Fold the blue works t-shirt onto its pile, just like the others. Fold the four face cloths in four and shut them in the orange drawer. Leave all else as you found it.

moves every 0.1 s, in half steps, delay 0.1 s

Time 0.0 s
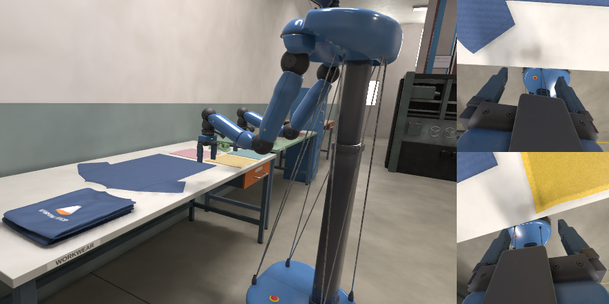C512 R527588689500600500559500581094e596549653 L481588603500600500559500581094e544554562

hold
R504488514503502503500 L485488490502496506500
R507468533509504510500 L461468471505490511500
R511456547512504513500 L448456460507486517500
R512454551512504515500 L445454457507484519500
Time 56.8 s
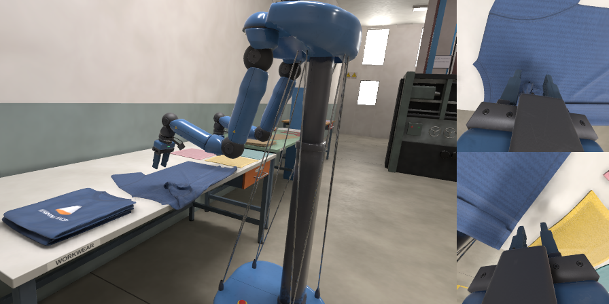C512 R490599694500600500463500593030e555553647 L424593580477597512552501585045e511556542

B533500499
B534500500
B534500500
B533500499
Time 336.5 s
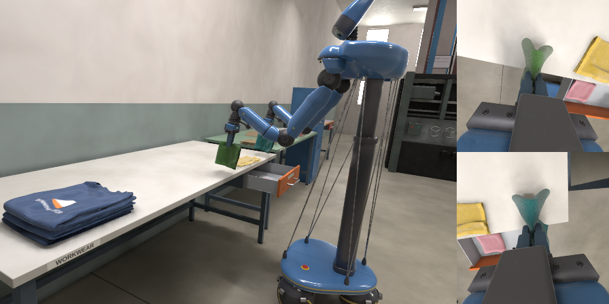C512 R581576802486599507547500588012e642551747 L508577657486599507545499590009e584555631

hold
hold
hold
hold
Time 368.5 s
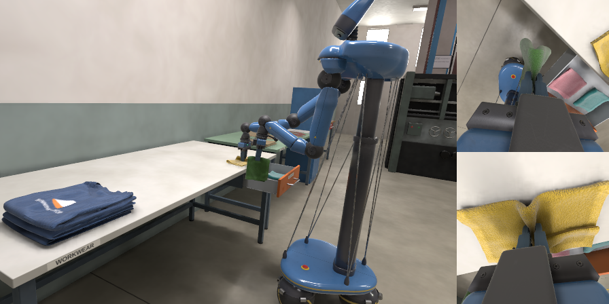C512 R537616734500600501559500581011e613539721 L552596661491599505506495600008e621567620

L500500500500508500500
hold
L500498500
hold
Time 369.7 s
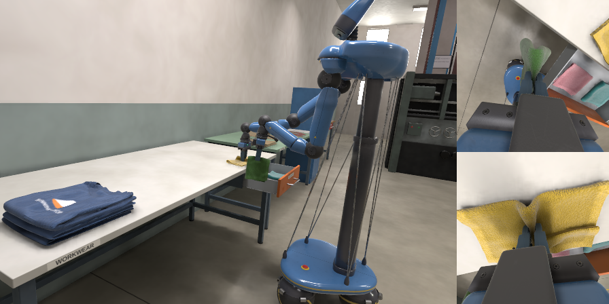C512 R537616734500600501559500581011e613539721 L552596661491599505515496599008e621567620

hold
hold
hold
R502490499
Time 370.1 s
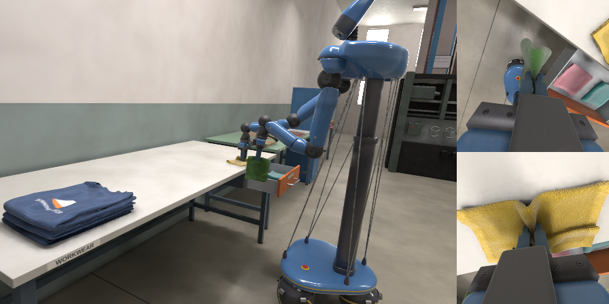C512 R537616734500600501559500581011e613539721 L552596661491599505515496599008e621567620

R502474499500500500500
R502454501501498502500
R501436502501498504500
R502432501501498504500
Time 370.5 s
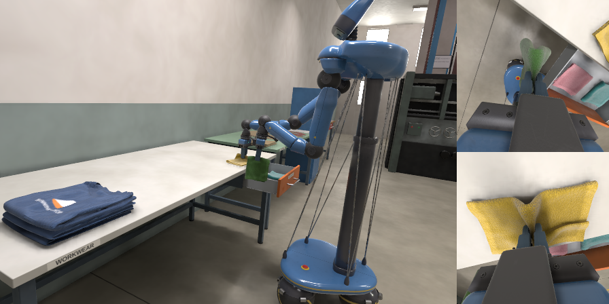C512 R537609734499600501558500581011e616541721 L552596662491599505515496599008e621567620

R502432501503498503500
R504438501503496503500 L500500500
R505440503503496503500
R511442509503496503500
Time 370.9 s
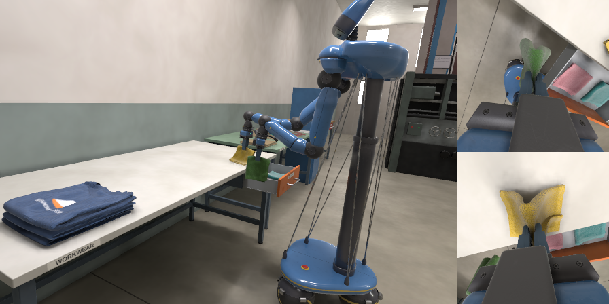C512 R537594734495600503557501582011e619544721 L552596662491599505515496599008e621567620

R517444516504494505500
R527448524504492507500
R531450529504492507500
R528462526504494505500
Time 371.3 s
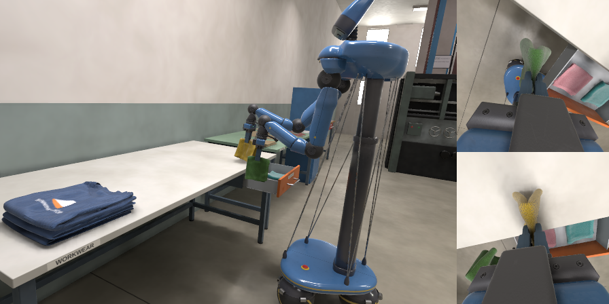C512 R542582739490599505553501585011e622547721 L552596662491599505515496599008e621567620

R520474519503496503500
R511488509
R503494503
hold
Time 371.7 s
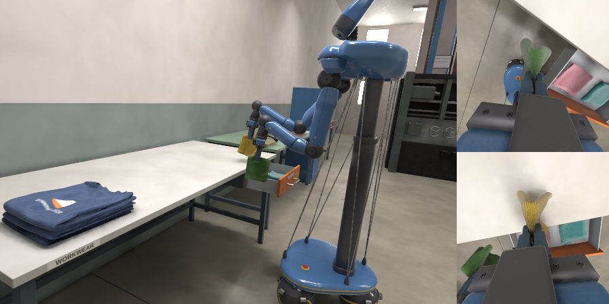C512 R546577742488599506550501586011e625549722 L552596662491599505515496599008e621567620

hold
hold
hold
hold
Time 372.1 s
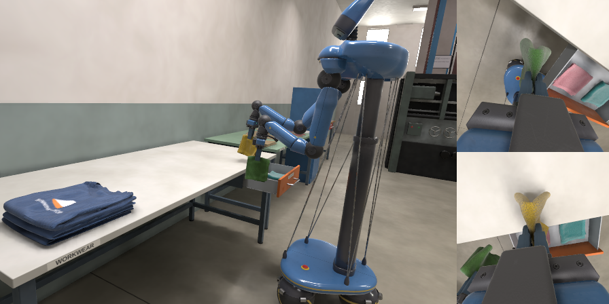C512 R546577742488599507551501586011e625549723 L552596662491599505515496599008e621567620

hold
hold
hold
hold
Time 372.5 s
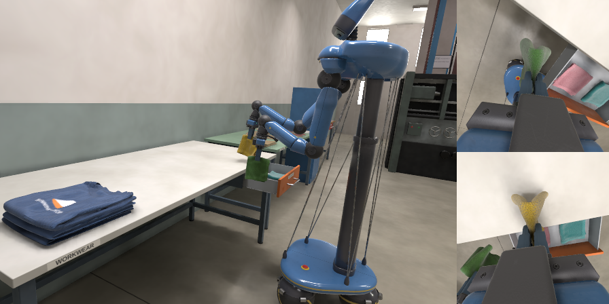C512 R546577742488599507551501586011e625549723 L552596662491599505515496599008e621567620

hold
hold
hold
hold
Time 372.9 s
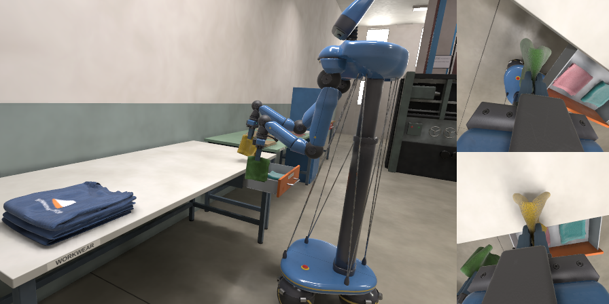C512 R546577742488599507551501586011e625549723 L552596662491599505515496599008e621567620

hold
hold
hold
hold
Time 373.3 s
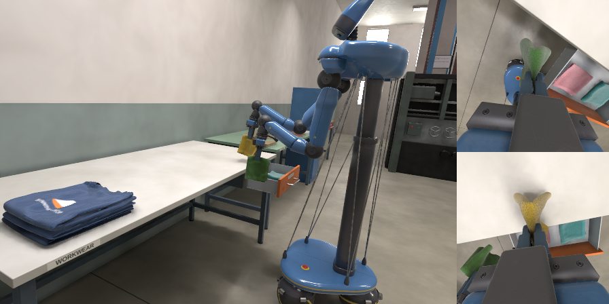C512 R546577742488599507551501586011e625549723 L552596662491599505515496599008e621567620

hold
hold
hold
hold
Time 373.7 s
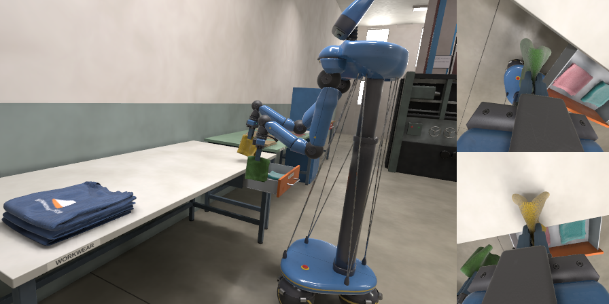C512 R546577742488599507551501586011e625549723 L552596662491599505515496599008e621567620

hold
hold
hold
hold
